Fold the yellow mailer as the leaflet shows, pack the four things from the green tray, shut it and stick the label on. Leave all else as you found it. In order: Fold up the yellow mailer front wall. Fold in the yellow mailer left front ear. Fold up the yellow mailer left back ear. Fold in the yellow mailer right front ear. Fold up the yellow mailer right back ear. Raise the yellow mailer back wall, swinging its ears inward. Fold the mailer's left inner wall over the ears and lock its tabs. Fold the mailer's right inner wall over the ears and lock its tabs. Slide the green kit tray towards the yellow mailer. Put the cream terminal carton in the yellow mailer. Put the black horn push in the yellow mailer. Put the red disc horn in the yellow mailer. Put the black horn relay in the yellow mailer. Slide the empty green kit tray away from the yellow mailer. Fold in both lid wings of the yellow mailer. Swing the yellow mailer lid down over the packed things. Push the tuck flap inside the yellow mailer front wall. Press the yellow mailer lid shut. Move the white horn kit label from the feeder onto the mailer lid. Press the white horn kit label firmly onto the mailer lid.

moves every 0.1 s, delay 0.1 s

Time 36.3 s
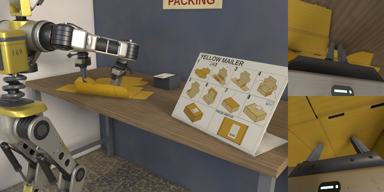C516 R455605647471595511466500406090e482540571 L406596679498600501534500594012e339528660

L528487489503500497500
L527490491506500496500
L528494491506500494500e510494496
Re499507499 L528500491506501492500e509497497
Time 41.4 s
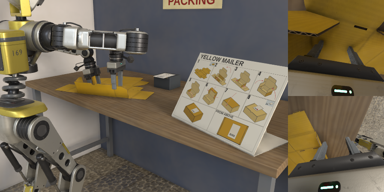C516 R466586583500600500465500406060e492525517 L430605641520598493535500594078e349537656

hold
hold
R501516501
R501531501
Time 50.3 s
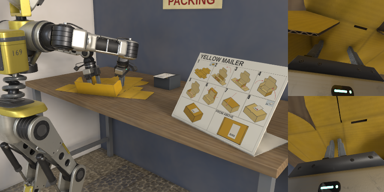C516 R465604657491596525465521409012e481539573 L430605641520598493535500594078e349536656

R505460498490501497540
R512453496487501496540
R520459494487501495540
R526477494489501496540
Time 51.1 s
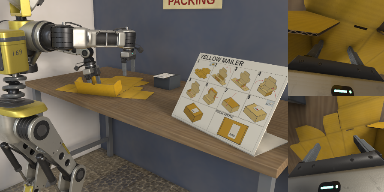C516 R477584652500600501464501407109e479527580 L430605641520598493535500594078e349536656

hold
hold
hold
R520509494499500500464
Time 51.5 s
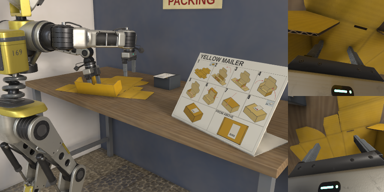C516 R478584652500600500465500406109e478528580 L430605641520598493535500594078e349536656

R538517488499500500460e508502487
R546522485500500500460
R542523487500500500460
R531525490500500500460
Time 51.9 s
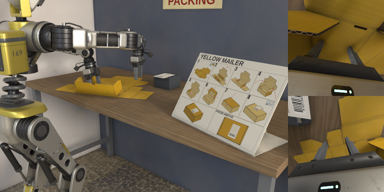C516 R492591647500600500465500406043e481529577 L430605641520598493535500594078e349537656

R518525495500500500485
R509518499
R504510501
R502505501
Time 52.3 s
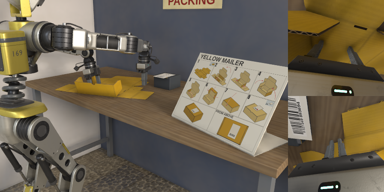C516 R499599644500600500465500407014e481533576 L430605641520598493535500594078e349537656

hold
hold
hold
R500513501
R500523500
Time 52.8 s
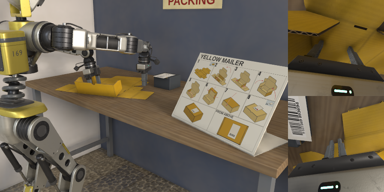C516 R499599644501600500465500406014e481534576 L430605641520598493535500594078e349537656

R499523500
R499515502
R497508503
R495506504
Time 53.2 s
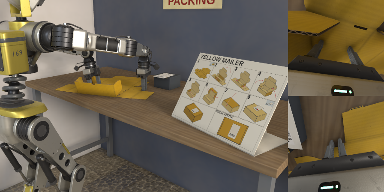C516 R499606644501600500464500407014e480537576 L430605641520598493535500594078e349537656

R492506505
R489506506
R488506506
R489505506
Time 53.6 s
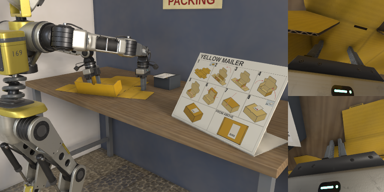C516 R498606645501600500464500407014e480537577 L430605641520598493535500594078e349537656

R490501505
R490496505
R489488506
R487482507
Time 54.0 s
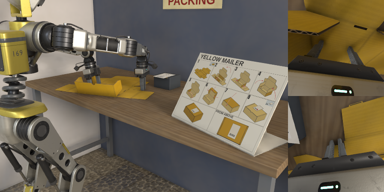C516 R497605645503600499464500407014e480537577 L430605641519598493535500594078e349537656

R483480508e502487501
R480480509
R476482510501499503500
R473485511502499502500
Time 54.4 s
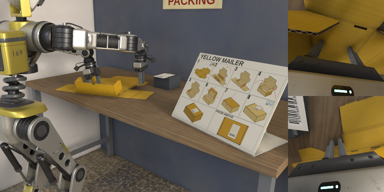C516 R494596646503600500464501407014e481531576 L430605641520598493535500594078e349537656

R472489512505500501500
R474491511507500500500
R475495511509500501500
R475501511510500503500
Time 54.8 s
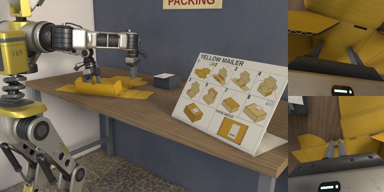C516 R482590650502600506465507407014e482529575 L430605641520598493535500594078e349537656

R476508510510499504500
R478513510509499504500
R481518509506499504500
R484520508504499505500
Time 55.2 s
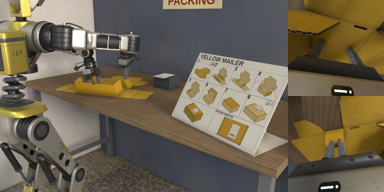C516 R473591654499598519465518408014e483533572 L430605641520598493535500594078e349537656

R488522506502499505500
R492522505501499504500
R495520503501499502500e497506502
R498517502
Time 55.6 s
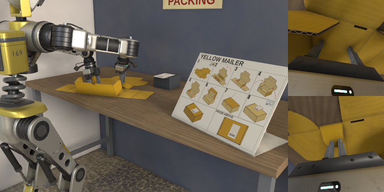C516 R466599656493597525465521409014e482538573 L430605641520598493535500594078e349537656

R500511502
R501503501498500500500
R502484500494500498500
R505463498490501497540
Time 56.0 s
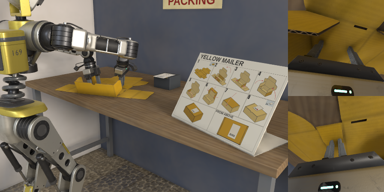C516 R465603657492596525465521409014e481538573 L430605641520598493535500594078e349537656

R512453496488501496540
R521459494487501496540
R526476494489501496540
R527494494491501497540
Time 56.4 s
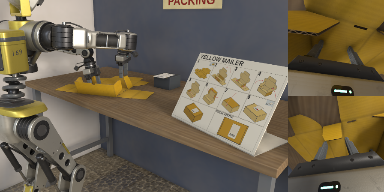C516 R470586655497600509465508407055e480529579 L430605641520598493535500594078e349537656

R520505496494500498524
R511506499
R504505500499500500500
R502503501
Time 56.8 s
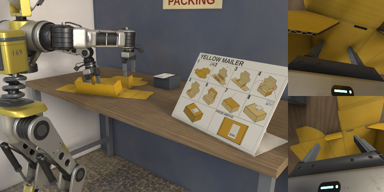C516 R477584653500600500465501406109e478527581 L430605641520598493535500594078e349536656

hold
hold
R502525501e499507500
R502545499
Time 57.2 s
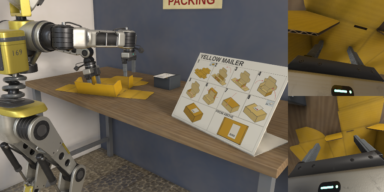C516 R478585653500600500465501407109e478527581 L430605641520598493535500594078e349536656

R500536495
R498511491
R496492486496500501500
R494483482492500503500
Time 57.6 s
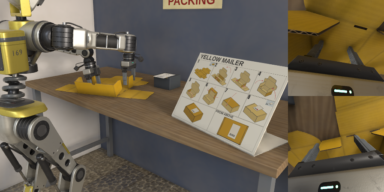C516 R477595650501600500465500406110e479532579 L430605641520598493535500594078e349537656

R492481478489500504500
R493483475489500504500
R492489474490500504500
R491494472492500503500
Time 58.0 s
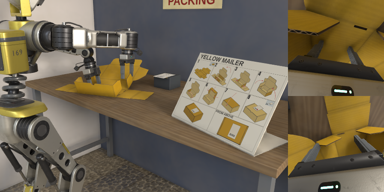C516 R474586642497599490465489407110e481528577 L430605641520598492536500593078e349537656

R490499471493500503500
R490504471e510499483
R491510471
R492514473497500501500
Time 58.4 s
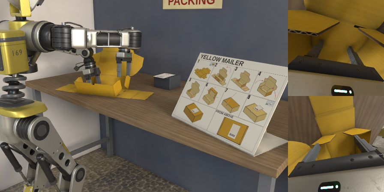C516 R470583631495599486465486408109e486527569 L430605641520598492536500593078e349537656

R495516482501500500500
R499516492503500499500
R501514498502500499500
R502513501499500500489
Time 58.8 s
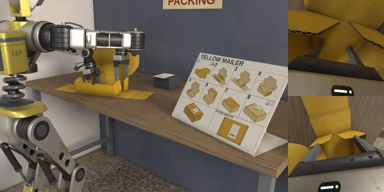C516 R468585626498600494465493407109e489528561 L430605641520598492536500593078e349537656

R502514502498500501500
R502514503499500501488
R502514503500500500500
R502514503501500500493
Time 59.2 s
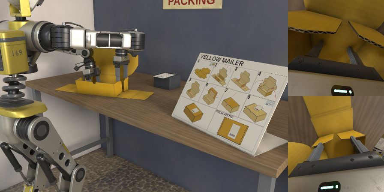C516 R468586627499600496464496407088e489528560 L430605641520598492536500593078e349537656

R502515502501500500500
R502514502501500500495
hold
R502513500
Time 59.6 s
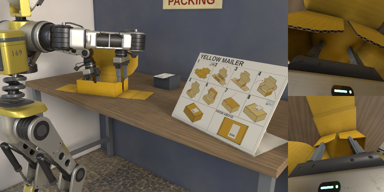C516 R469587628501600501464502407074e490528559 L430605641520598492536500593078e349537656

R501513500498500501500
hold
hold
L496493502
L492468501500498501500
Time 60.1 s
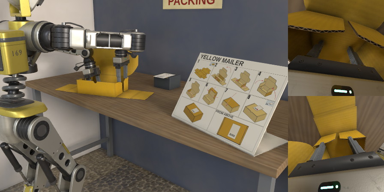C516 R469587628501600502464502407074e490529559 L430605641520598492536500593078e349537656

L489447503500492500500
L482447504499486502500e480468510
L467464511498477504500
L453482518498470505500
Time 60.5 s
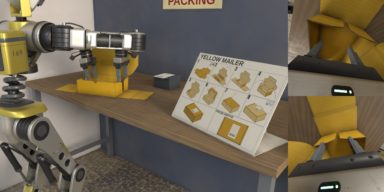C516 R469587628501600502464503407074e490529559 L426590642520598494528500596078e343527659

R501513499 L445495522498467505500
L443500522498466505500
L443502522497466505500e449495500
L444504522497466505500
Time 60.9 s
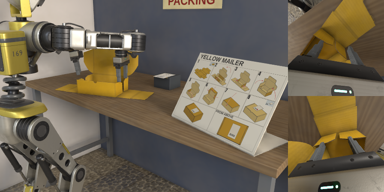C516 R469587628501600502464503407074e490529558 L402582650515599500478503598078e323523663

L447512523497466505500
L450522524497466505500
L454530525498467505500
L459535524498468505500
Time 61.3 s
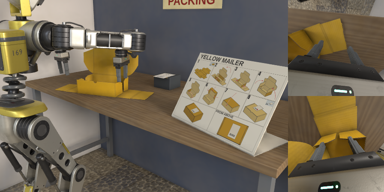C516 R469587628501600503464503407074e490528558 L379586660508600501433504574078e303524660

L468532520498473505500e482508493
L476525515498479504500e491504496
L487515509499487502500
L494508505500494501500
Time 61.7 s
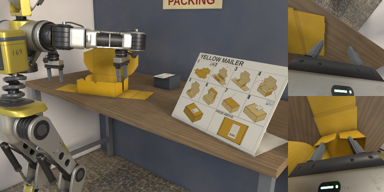C516 R469587628501600503464503407074e490528558 L364599668501600500409501542078e294527657

L499503503
hold
hold
hold
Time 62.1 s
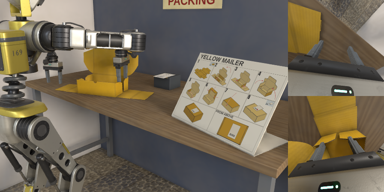C516 R469587628501600503464503407074e490528558 L362601669500600500407500537078e293528657

L502509502
L502517503500501500500
L502517503
L502512501
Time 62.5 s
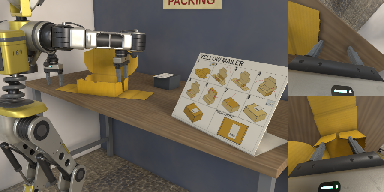C516 R469587628501600503464503407074e490528558 L362604670501600500407500537078e294529657

L503507500
L505506500
L507506499
L508505498
